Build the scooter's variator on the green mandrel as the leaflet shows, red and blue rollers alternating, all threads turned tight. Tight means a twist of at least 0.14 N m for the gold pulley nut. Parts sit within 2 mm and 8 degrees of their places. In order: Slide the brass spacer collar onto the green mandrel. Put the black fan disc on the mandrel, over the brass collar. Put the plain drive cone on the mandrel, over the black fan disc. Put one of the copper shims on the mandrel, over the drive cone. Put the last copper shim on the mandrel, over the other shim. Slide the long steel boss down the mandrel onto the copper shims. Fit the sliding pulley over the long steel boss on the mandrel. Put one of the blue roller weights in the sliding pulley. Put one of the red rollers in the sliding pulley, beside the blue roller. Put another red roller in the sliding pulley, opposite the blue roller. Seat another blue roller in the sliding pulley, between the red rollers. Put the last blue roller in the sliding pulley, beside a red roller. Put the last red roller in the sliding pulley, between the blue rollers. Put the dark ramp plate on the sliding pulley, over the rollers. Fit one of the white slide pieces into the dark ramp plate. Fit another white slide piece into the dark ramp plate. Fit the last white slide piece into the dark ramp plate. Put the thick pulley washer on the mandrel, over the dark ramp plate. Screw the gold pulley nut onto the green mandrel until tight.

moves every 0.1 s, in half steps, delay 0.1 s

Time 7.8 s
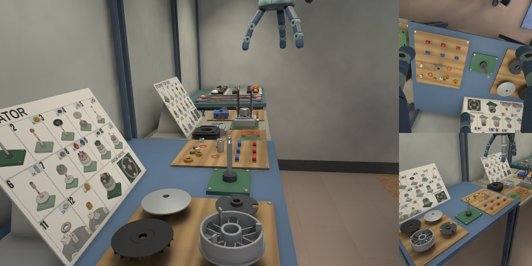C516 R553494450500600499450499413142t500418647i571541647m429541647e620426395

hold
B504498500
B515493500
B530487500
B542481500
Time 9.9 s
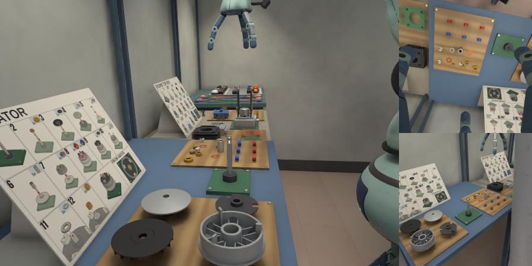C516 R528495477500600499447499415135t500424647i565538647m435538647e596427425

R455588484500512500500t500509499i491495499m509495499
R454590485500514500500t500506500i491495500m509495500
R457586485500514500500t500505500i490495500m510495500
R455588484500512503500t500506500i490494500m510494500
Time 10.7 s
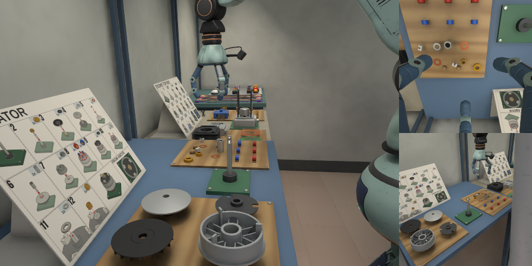C516 R508534471501600499432500427085t500444647i541524647m459524647e577438432

R457588485500514503500t500509500i490494500m510494500
R457586485499512501500t500509500i489494500m511494500
R455588484500512500500t500511500i495497500m505497500
R455588484501512501500t500512500i495497500m505497500
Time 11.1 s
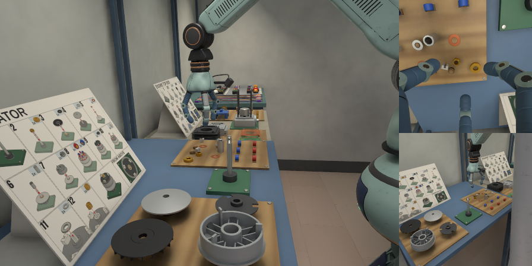C516 R497556467501600499424500435059t500457647i530517647m470517647e565448435

R457586485501512501500t500512500i497498500m503498500
R458582487500512503500t500503499i494497498m506497498
R466568490499510501500t500513496i481489493m519489493
R476548492500508500500t500505499i495497499m505497499
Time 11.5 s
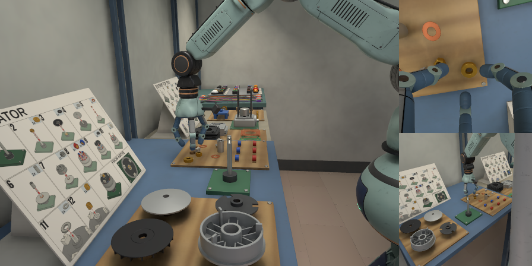C516 R490571465500600499419500441041t500467646i522513645m478513645e555460437

R487524495t500513497i488493495m512493495
Rt500498502i510506503m490506503
Rt500496502
hold
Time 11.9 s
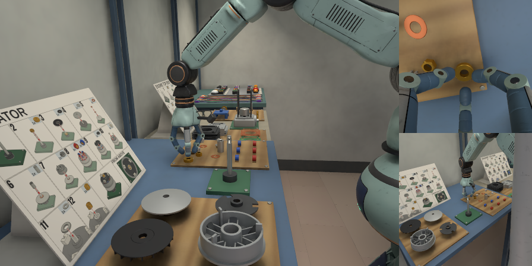C516 R488574464500600499418500442037t500471646i522513645m478513645e553462437

R500502500
R501512501
R503524503
R503524503
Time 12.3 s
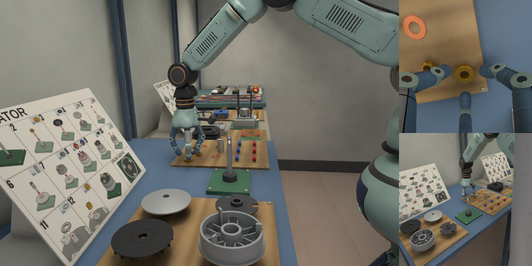C516 R488577465500600499418500442046t500469647i527515646m473515646e552463438

R500518500
R500510500
hold
hold
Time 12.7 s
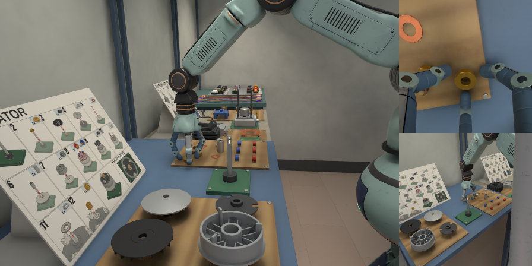C516 R488579465500600499418500442046t500469647i527516646m473516646e552465438

Rt500512500i491495500m509495500
hold
Rt500512500i490494500m510494500
Rt500505500i496498500m504498500
Rt500502499i498499499m502498499
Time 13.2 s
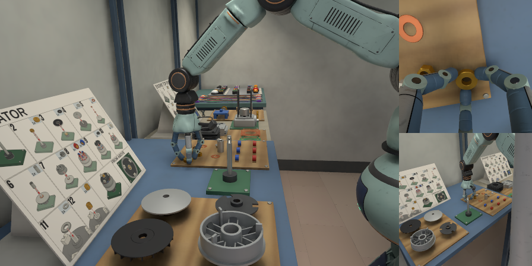C516 R488579465500600500418500442027t500480647i519511647m481512647e552464438

Rt500507496i492495495m509495495
Rt500512494i486491492m515491492
Rt500513494i484491492m516491492
hold
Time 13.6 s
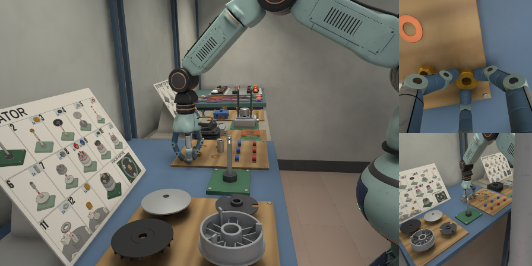C516 R488579465500600499418500442025t500481646i518510646m482511646e552465438

Rm515490492
R500492500i485493493
R500478500
R508462488
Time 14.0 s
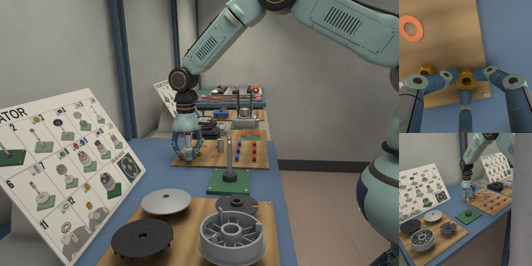C516 R488577465500600499418500442025t500481646i518510646m481511646e552463438

R524450467
R537440449
R545438440
R548438437
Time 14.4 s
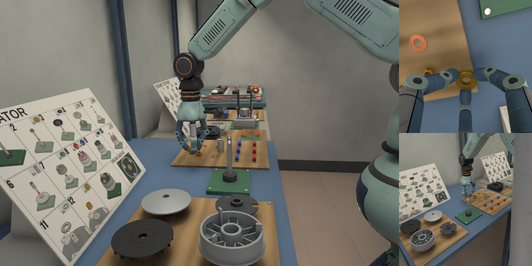C516 R497564453500600500418500442025t500481646i518510646m481511646e560451431

R549438436
R548436434
R549438436
R551444434
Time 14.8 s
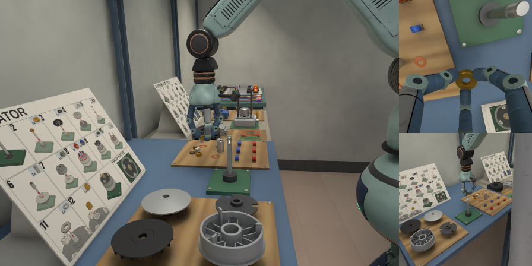C516 R506552441500600500418500442025t500481646i518510646m481511646e573438423

R552450430
R548466434
R539488445
R525500466
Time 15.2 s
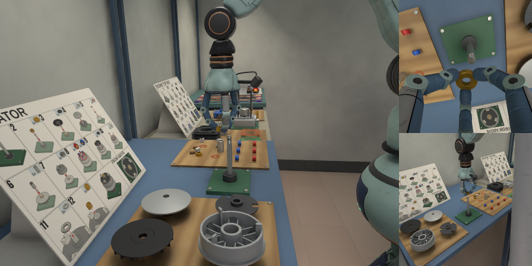C516 R516545427500600500418500442025t500481646i518510646m481511646e585430416

R512502486
hold
hold
R503506500
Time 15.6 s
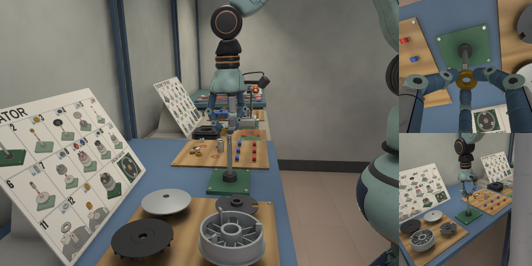C516 R518545425500600500418500442025t500481646i518510646m481511646e586430416

R506512500501500499500
R504518502i485494493
R503522500
R500526500
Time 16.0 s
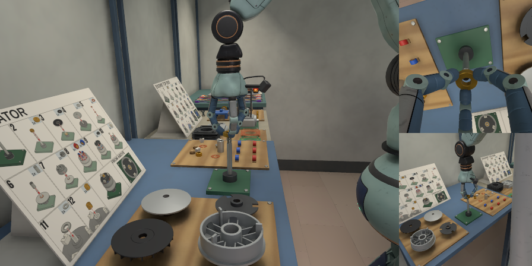C516 R519549425501600500418501442025t500481646i518511646m481511646e584430416

R500530500
R500534500
R500538500
R501552499
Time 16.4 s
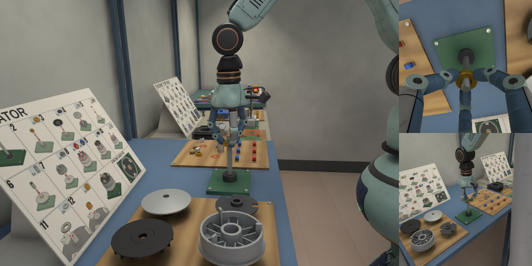C516 R519558425501600500418501442025t500481646i517511646m481511646e579433417

R501562499
R501562499
R501558499
R501542499
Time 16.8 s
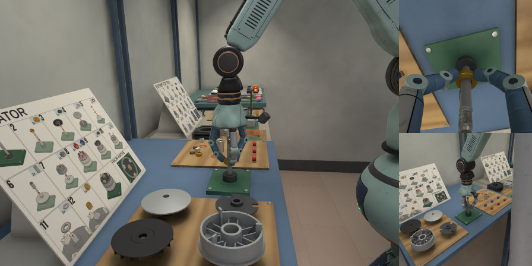C516 R519569425501600500418501442025t500481646i517511646m481510646e571438418

R501526499t500509496i490495495m513493494
R501512499t500503499i497498499m505498499
Rt500499500i501501500m499500500
Rt500497500i503502500m498501500
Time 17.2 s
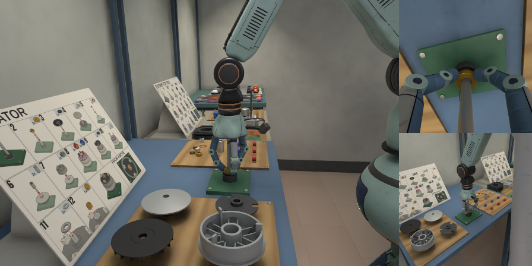C516 R519573425501600500418501442027t500480646i518511646m479511647e569440419

Rt500495500i504502500m496502500
Rt500491500i506503500m495504499
Rt500493500i505502501m497503500
hold
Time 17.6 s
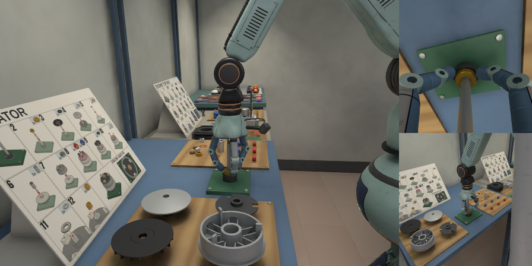C516 R519573425501600500418501442041t500471646i524514646m475515647e569440419

hold
hold
R500474500
R499446501t500494500i506503500m495503500
R500420500t500482500i516509500m485509500
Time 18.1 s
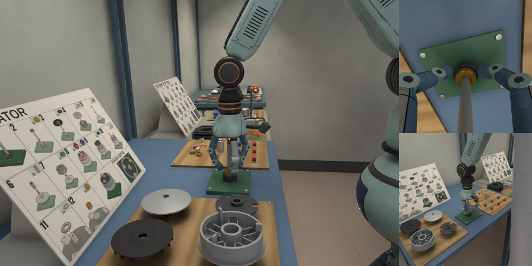C516 R519569425501600500418501442042t500471646i525514647m475515647e572437418

R499406499501500499500t500472500i526515500m475514500
R493402490t500469500i528516500m472516500
R484414477500500500500
R467448449
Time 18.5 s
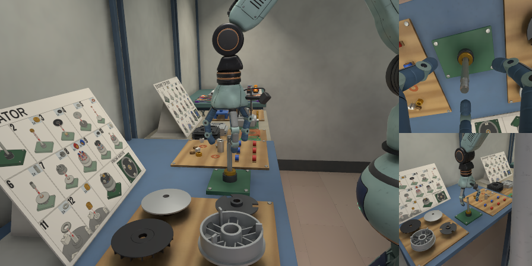C516 R518549423501600501418501442105t500439647i552530648m448530648e584430415

R449482424
R441504413
R441514413
R444520416
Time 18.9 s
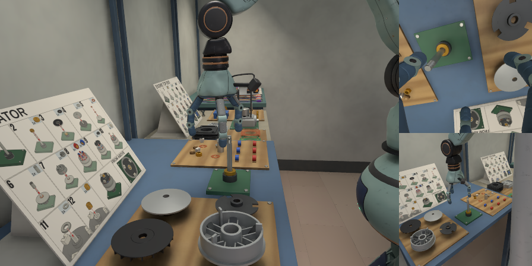C516 R507545407501600501418502442118t500433647i558533647m442534647e576434409

R443524414
R443526414497500503500
R444526416
R445526417
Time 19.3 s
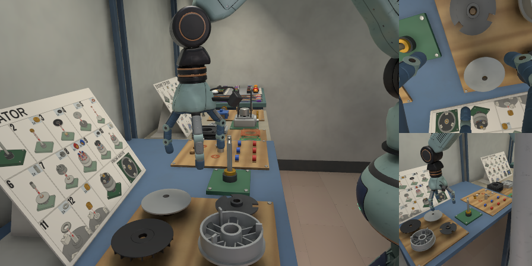C516 R494550389501600501418501443118t500433647i558533647m442534647e564442401

R444526416
R445528417
R447534419
R449544421
